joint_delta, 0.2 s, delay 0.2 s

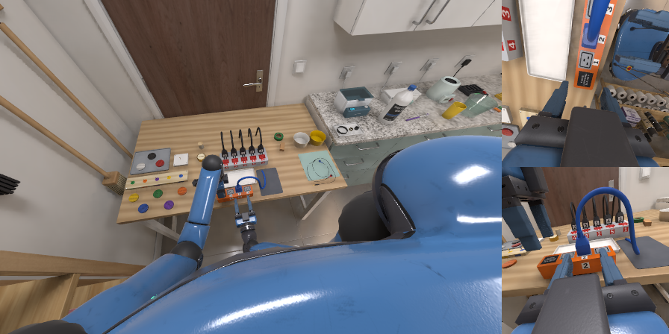R joints -54 -16 75 -104 -66 123, 411 -94 66, 99 -15 -1, -15 -99 1, 52. L joints -30 18 86 -1 -104 -69, 484 -10 106, 1 1 -100, -99 15 -1, 63. Torso joints 758. Camera 95 -24 870, 51 -19 -84, -35 -94 0

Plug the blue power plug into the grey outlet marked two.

R437452554534446482541 L499515554500428499531
